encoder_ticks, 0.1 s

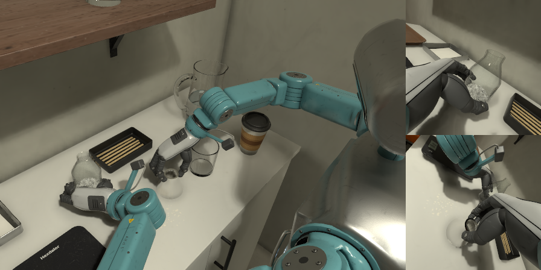R joints 86 19 -81 101 65 -62 24, 481 54 59, 0 0 -100, 52 86 0, 30, tips 15 23 124, 21 67 125, 3 68 125. L joints 60 48 -74 113 -4 -72 155, 610 214 43, 73 -45 -51, -52 -86 0, 61, tips 15 -9 125, 21 -85 125, 4 -86 125. Torso joints 271. Camera 105 513 681, 43 -65 -63, -77 -62 13
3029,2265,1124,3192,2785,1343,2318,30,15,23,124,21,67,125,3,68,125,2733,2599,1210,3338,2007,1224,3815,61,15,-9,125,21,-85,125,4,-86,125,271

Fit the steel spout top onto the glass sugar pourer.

3029,2265,1124,3193,2785,1342,2319,15,17,47,117,20,52,120,4,59,122,2741,2626,1216,3377,2027,1237,3793,46,17,-34,121,20,-69,123,4,-77,124,271
